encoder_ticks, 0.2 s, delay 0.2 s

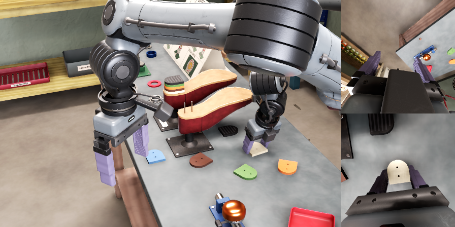R joints 90 8 -132 114 -66 -30 49, 364 -121 16, 29 -18 -94, -54 -84 0, 57. L joints -8 123 6 111 -74 29 120, 385 483 337, 0 0 -100, 0 -100 0, 94. Torso joints 605. Base. Camera -83 1016 866, 48 -71 -51, -84 -54 -4
3073,2138,543,3345,1302,1711,2604,57,1952,3448,2120,3313,1209,2377,3410,94,605,0,0,2048

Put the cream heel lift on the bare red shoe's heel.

3092,2138,558,3374,1280,1722,2625,51,1952,3448,2120,3313,1209,2377,3410,94,605,0,0,2048
